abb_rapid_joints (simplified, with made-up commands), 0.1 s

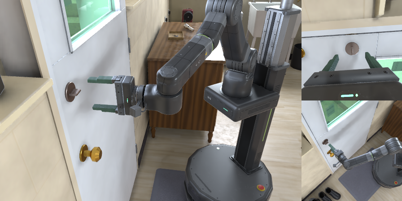R joints -27 55 48 84 -63 13, 824 162 1149, 81 -58 0, 2 2 100, 84. Torso joints 473. Camera 956 816 1512, -37 -77 -52, -89 45 -2
MoveAbsJ [-27.2,54.9,47.7,83.7,-63.5,12.9], v10, fine, tool0;
g_MoveTo 84.5;
Set_torso [472.9];

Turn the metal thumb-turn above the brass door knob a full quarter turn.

MoveAbsJ [-29.7,53.5,50.6,83.7,-66.0,14.1], v300, fine, tool0;
g_MoveTo 110.0;
